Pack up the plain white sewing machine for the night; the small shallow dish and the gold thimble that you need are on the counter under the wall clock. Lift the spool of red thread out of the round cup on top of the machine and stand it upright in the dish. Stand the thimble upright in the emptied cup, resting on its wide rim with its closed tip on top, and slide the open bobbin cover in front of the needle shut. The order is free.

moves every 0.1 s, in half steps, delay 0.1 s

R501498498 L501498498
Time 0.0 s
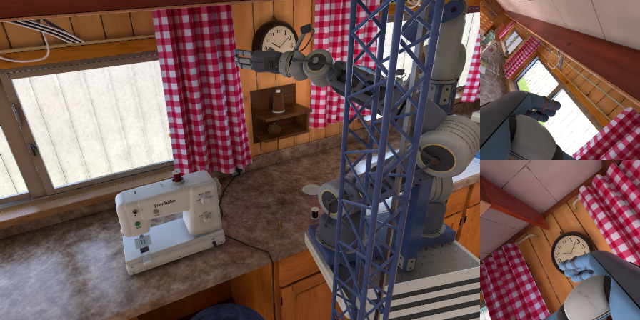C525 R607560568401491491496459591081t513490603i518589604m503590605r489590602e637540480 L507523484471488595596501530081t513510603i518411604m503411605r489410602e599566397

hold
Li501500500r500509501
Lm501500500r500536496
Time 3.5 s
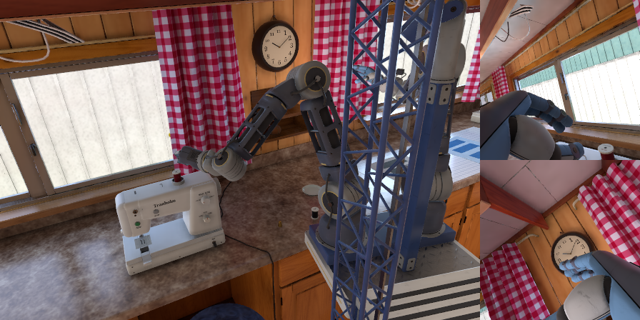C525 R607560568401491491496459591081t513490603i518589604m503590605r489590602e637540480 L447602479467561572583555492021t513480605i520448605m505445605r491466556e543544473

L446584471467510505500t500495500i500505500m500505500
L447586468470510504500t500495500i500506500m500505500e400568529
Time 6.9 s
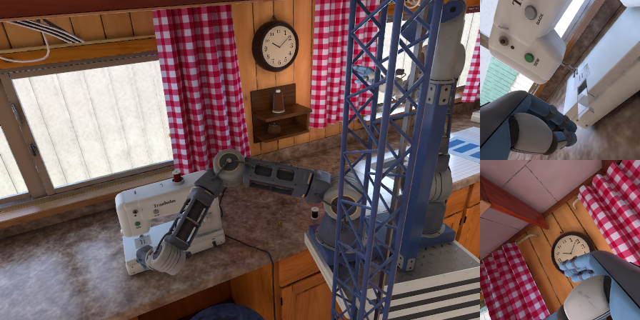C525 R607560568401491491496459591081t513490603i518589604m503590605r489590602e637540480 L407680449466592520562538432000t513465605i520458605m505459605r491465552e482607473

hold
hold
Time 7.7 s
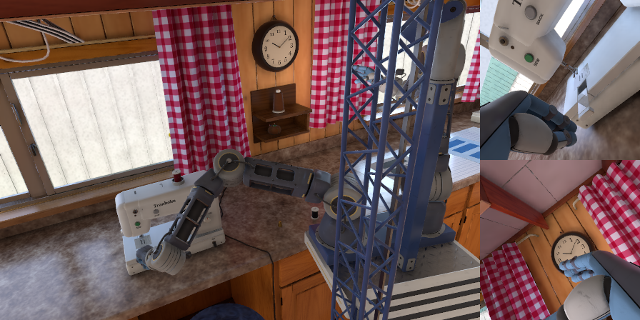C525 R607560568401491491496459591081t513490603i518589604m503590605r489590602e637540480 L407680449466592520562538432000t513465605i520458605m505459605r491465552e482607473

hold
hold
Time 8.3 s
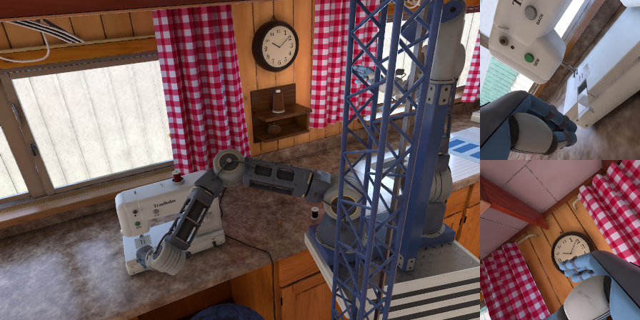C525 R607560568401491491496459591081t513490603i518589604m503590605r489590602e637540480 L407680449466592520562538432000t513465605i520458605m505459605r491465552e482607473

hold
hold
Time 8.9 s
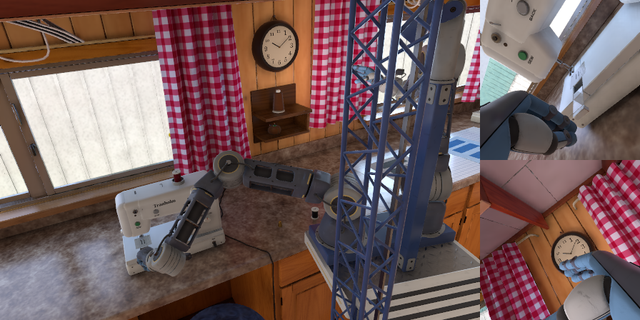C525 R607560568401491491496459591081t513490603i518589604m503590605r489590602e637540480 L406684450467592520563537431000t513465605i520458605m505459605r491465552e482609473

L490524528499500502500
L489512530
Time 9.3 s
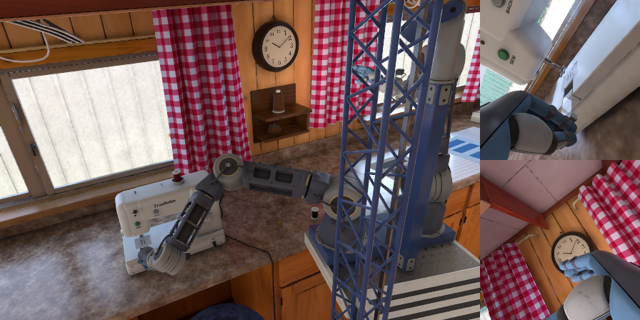C525 R607560568401491491496459591081t513490603i518589604m503590605r489590602e637540480 L404688457466592519562537431000t513465605i520458605m505459605r491465552e482613477

L488498532
L487498530
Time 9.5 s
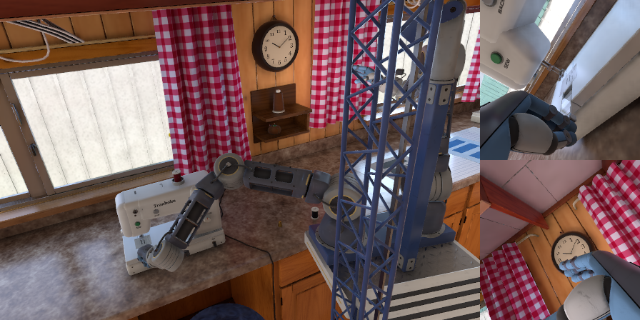C525 R607560568401491491496459591081t513490603i518589604m503590605r489590602e637540480 L402688461466592519562537431000t513465605i520458605m505459605r491465552e482613478

L491498522
L496498513
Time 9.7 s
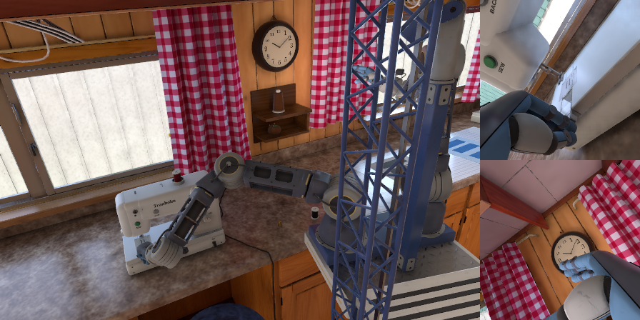C525 R607560568401491491496459591081t513490603i518589604m503590605r489590602e637540480 L401688464466592519562537431000t513465605i520458605m505459605r491465552e482613480

L498498506m500501499
hold
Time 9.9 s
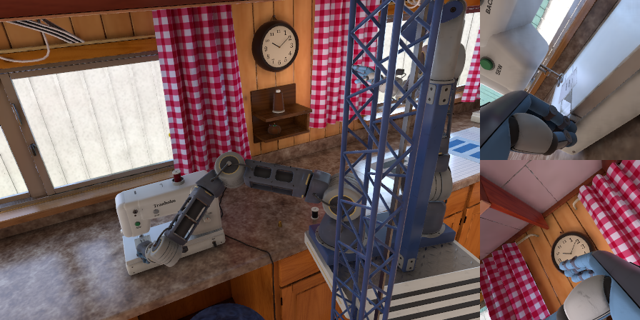C525 R607560568401491491496459591081t513490603i518589604m503590605r489590602e637540480 L400688465466592519563537431000t512466605i520460605m505460605r491465552e483613480

hold
hold
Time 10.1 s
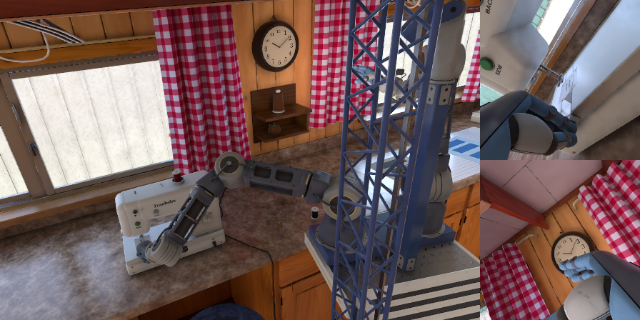C525 R607560568401491491496459591081t513490603i518589604m503590605r489590602e637540480 L400688465466592519563537431000t512466605i520460604m505460604r491465552e483613480

hold
hold
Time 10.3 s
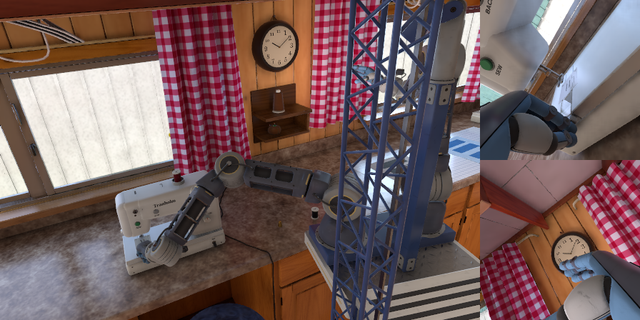C525 R607560568401491491496459591081t513490603i518589604m503590605r489590602e637540480 L400688465466592519563537431000t512466605i520460604m505460604r491465552e483613480

L507494492500504500500
L512486481498508501500t501496498
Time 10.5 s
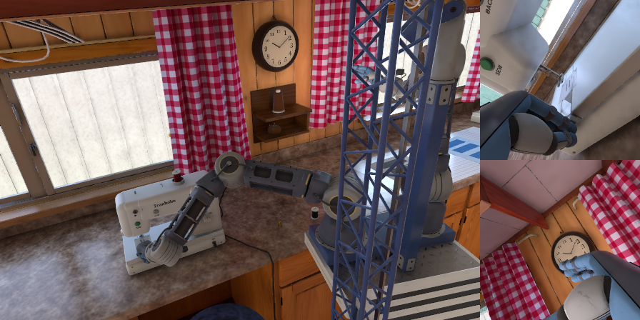C525 R607560568401491491496459591081t513490603i518589604m503590605r489590602e637540480 L400688465466592519562537431000t512466605i520460605m505460604r491465552e483613480

L522466469493512502500t500503500i501494502m501494501r500501501
L529442467491516502500t500517501i501481502m501484502r500501503
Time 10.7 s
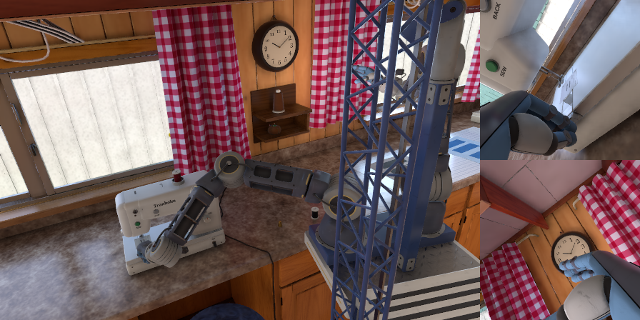C525 R606560568401491491496459591081t513490603i518589604m503590605r489590602e637540480 L402686463466592519559536428000t513465604i520458605m505458605r491465552e483613479

L530420478491518502500t500526501i501472501m501476501r500501504e512456503
L528406490491518502500t500522499i499481499m499482499
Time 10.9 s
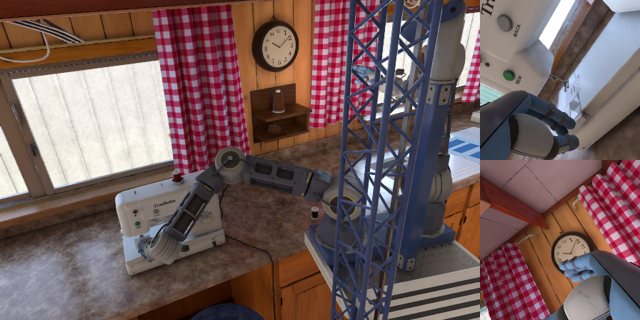C525 R607560568401491491496459591081t513490603i518589604m503590605r489590602e637540480 L405679459467593518554534423014t513474605i521447607m506448606r491466554e483608479

L527400502489520503500i499488498m499486499
L524398503489520503500t500505499
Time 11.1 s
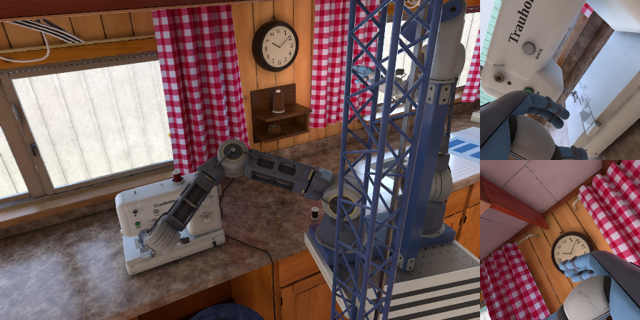C525 R607560568401491491496459591081t513490603i518589604m503590605r489590602e637539480 L408668459467593516548532418042t513489605i521433606m505436606r491466555e485603480

L524398505491518502500
L524400505491518502500e527450508
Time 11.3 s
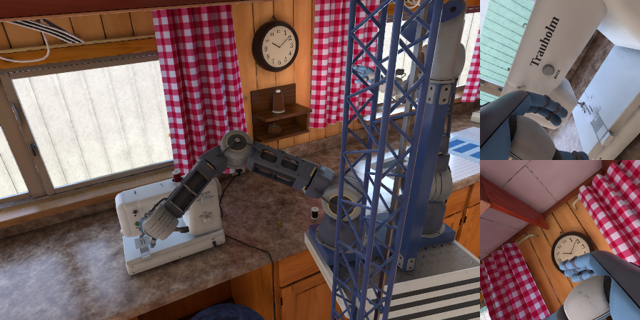C525 R606560568401491491496459591081t513490603i518589604m503590605r489590602e637539480 L411657460467593515542528414048t512491604i520430605m505431606r491466556e488596481

L525400507489520503500e526456510
L526402512489520503500e529454507
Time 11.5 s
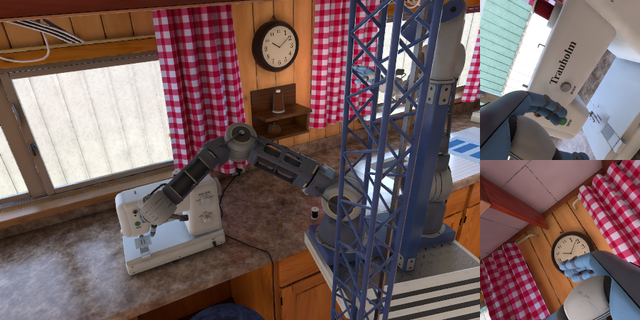C525 R607560568401491491496459591081t513490603i518589604m503590605r489590602e637540480 L413646461468594513535525410049t513492604i520430605m505430606r491466556e491590482

L527404521489522503500e531454509
L531408530489522503500e533458514
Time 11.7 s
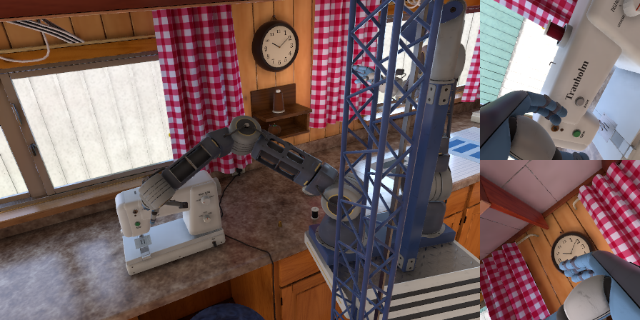C525 R607560568401491491496459591081t513490603i518589604m503590605r489590602e637540480 L416636462467594512528521406049t513492604i520430605m505430606r491466556e495585483

L534418546489524503500
L536430561487524502500
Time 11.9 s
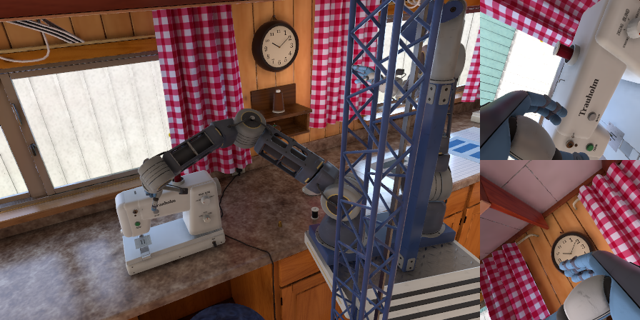C525 R607560568401491491496459591081t513490603i518589604m503590605r489590602e637540480 L419626467467594510519517403049t513492604i520430605m505430606r491466556e498580485

L536448575487524502500
L537464586489524503500
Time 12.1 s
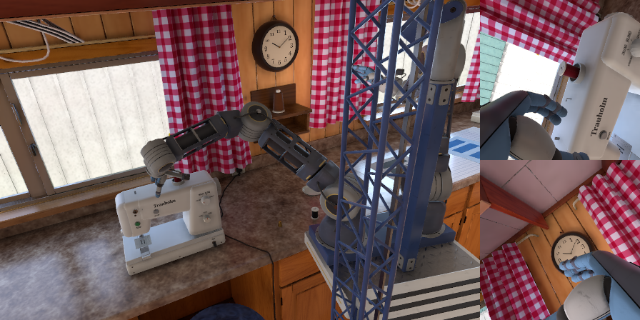C525 R607560568401491491496459591081t513490603i518589604m503590605r489590602e637540480 L423619474467594508510512401049t513492604i520430605m505430606r491466556e503576488

L538482591489522503500e545490553
L535494592489520503500e542496554
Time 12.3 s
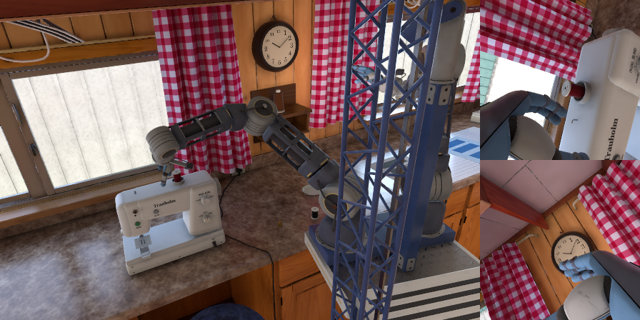C525 R607560568401491491496459591081t513490603i518589604m503590605r489590602e637540480 L427616484467594507501508400049t513492604i520430605m505430606r491466556e508573493

L531500584491518502500e538500549
L526500573493514502500
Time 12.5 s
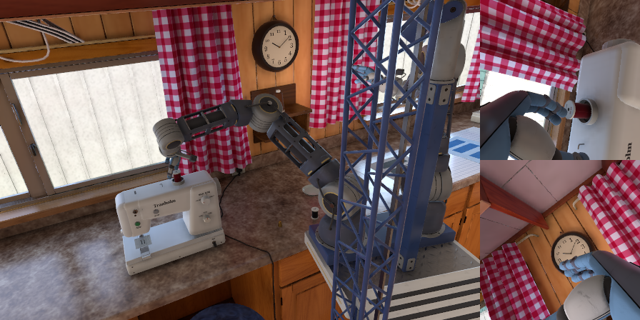C525 R607560568401491491496459591081t513490603i518589604m503590605r489590602e637540480 L431616495466594505493503400049t513492604i520430605m505430606r491466556e513573499

L519502554496510501500
L513500533498506501500
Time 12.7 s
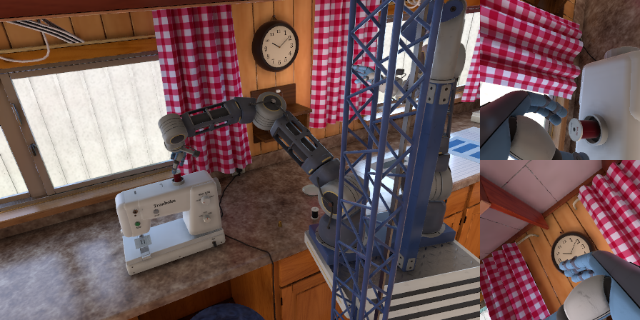C525 R607560568401491491496459591081t513490603i518589604m503590605r489590602e637539480 L433616503466594505488501401049t513492604i520430605m505430606r491466556e517573504

L506498514498504499500
L501498502500502500500
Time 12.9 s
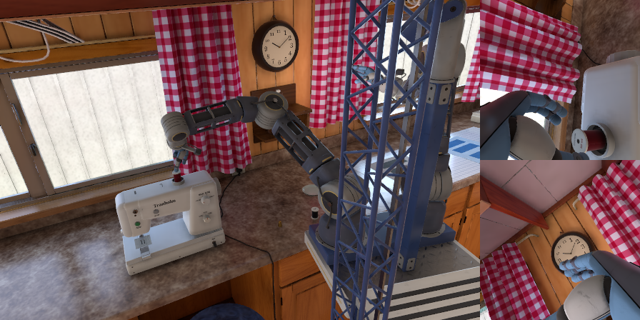C525 R607560568401491491496459591081t513490603i518589604m503590605r489590602e637539480 L434616506466594504486500401049t513492604i520430605m505430606r491466556e519573506

hold
L501498496
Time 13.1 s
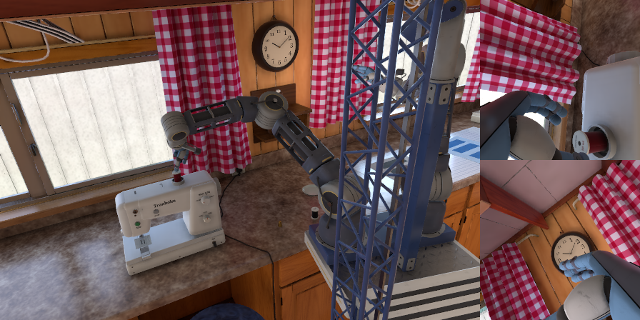C525 R607560568401491491496459591081t513490603i518589604m503590605r489590602e637539480 L434616506466594504486500401049t513492604i520430605m505430606r491466556e519573506

hold
hold
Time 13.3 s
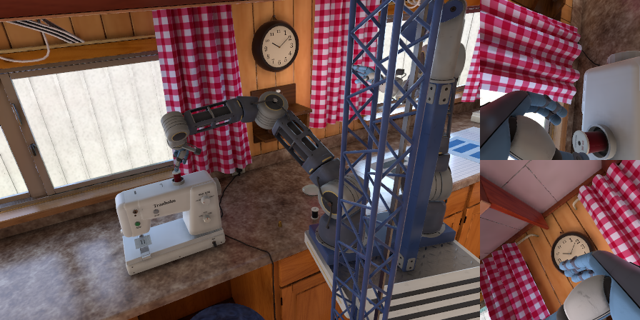C525 R607560568401491491496459591081t513490603i518589604m503590605r489590602e637539480 L434616506466594505486500401049t513492604i520430605m505430606r491466556e519573506

hold
L501498496
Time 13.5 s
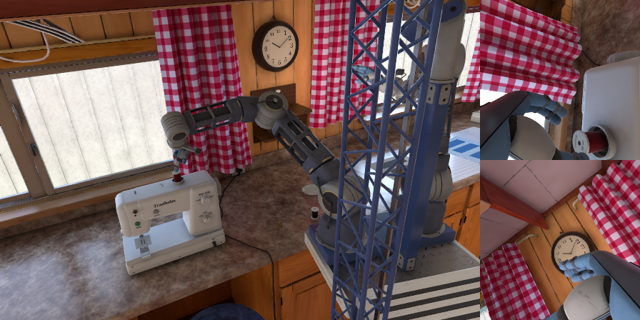C525 R607560568401491491496459591081t513490603i518589604m503590605r489590602e637539480 L434616506466594505486500401049t513492604i520430605m505430606r491466556e519573506

hold
hold
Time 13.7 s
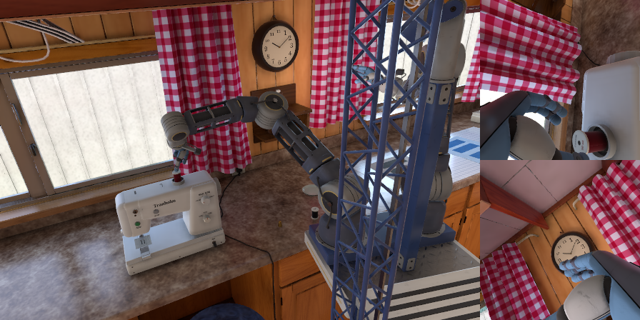C525 R607560568401491491496459591081t513490603i518589604m503590605r489590602e637539480 L434616506466594505486500401049t513492604i520430605m505430606r491466556e519573506

hold
L494508498t500496500i499502500m500502500
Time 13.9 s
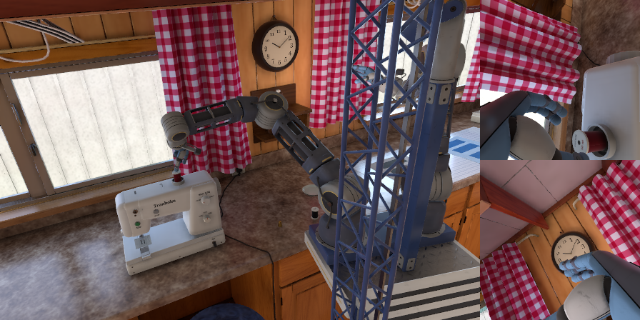C525 R607560568401491491496459591081t513490603i518589604m503590605r489590602e637539480 L434616505466594505486500401049t513492604i520430605m505430606r491466556e519573506

L490520499t500491500i499504500m500504499r500500498
L488528499t500499500i500501500m500501500r501500500
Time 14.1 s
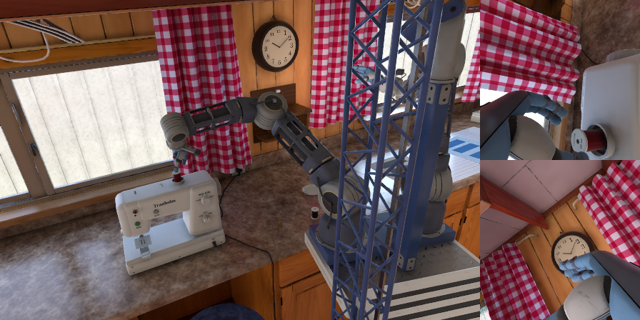C525 R607560568401491491496459591081t513490603i518589604m503590605r489590602e637539480 L433618506466594505486500401046t513490605i520431605m505431606r491466556e518573506

L488530499t500501500m500501500
L490528497t500496500i500503500m500503500r500499500
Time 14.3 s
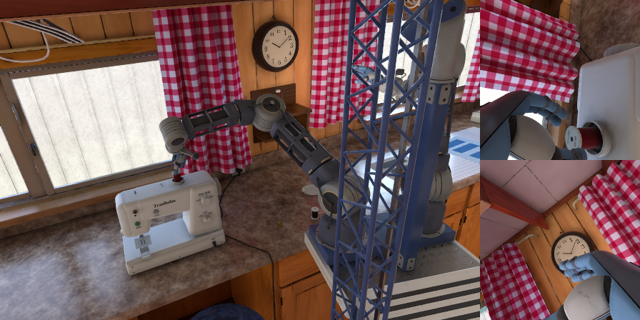C525 R607560568401491491496459591081t513490603i518589604m503590605r489590602e637539480 L432621506466594505486500401043t513487605i520432605m505432605r492466555e517575506

L494522498t500501500i500501500m501500500r499500500
L498512499t500495500i500503500m500502500
